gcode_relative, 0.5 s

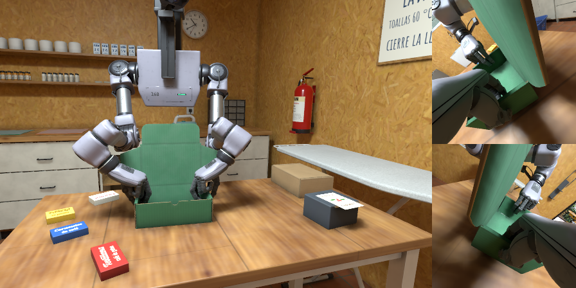R 524 -63 50, -9 8 -99, -11 99 9, 3, tips 13 40 123, 21 58 125, 5 58 125, -12 43 56, -28 40 51. L 496 157 51, 0 1 -100, -14 99 1, 22, tips 15 -32 123, 22 -69 126, 5 -69 125, -11 -41 63, -27 -38 57. Base. Camera 1334 123 380, -98 8 -17, 7 100 2

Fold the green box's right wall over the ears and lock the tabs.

T1 G91 G1 X0.0 Y0.0 Z0.0 A0.0 B0.0 C0.0 S0.0
T1 M100 (thumb) 0.3 -1.2 0.8
T2 G91 G1 X0.1 Y1.5 Z1.7 A-17.5 B-2.2 C0.1 S1.9
T2 M100 (thumb) 0.1 -5.4 -1.0
T2 M100 (index) -1.1 3.3 -0.2
T2 M100 (middle) 0.0 2.0 0.0
T2 M100 (ring) -0.1 -0.5 -1.4
T2 M100 (little) -0.2 -0.4 -1.4
